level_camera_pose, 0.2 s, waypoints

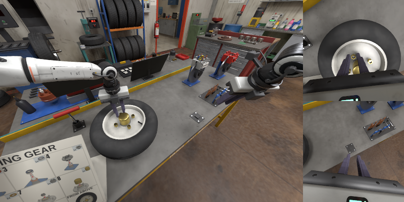R 339 326 346, 0 91 42, 100 0 0, 27. L -174 443 369, 0 100 -1, 96 0 28, 27. Base. Head 0 43. Camera 1366, 0 68 73, 100 0 0
R585581337500591542600500500027 L457611342500600499596500528027 B500500500 E500500

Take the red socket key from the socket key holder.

L456605343500600500596500528027
